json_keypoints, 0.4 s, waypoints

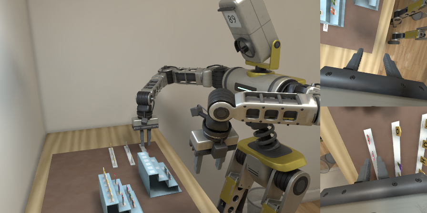R 411 -285 73, 0 0 -100, 98 -18 0, 17. L 444 243 221, -9 -33 -94, -98 18 3, 52. Base. Camera 856 816 605, -41 -86 -29, -90 43 -2
{"right": {"points": [410.7, -285.1, 193.5, 393.0, -281.4, 73.4, 429.3, -288.0, 73.5]}, "left": {"points": [455.0, 282.4, 333.3, 408.7, 249.2, 221.7, 479.8, 236.1, 219.5]}, "base": [0.0, 0.0, 0.000]}

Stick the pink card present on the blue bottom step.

{"right": {"points": [409.8, -285.8, 156.9, 392.0, -282.2, 36.9, 428.3, -288.8, 37.0]}, "left": {"points": [455.1, 282.6, 333.5, 408.9, 249.3, 221.9, 479.9, 236.3, 219.7]}, "base": [0.1, 0.0, 0.000]}
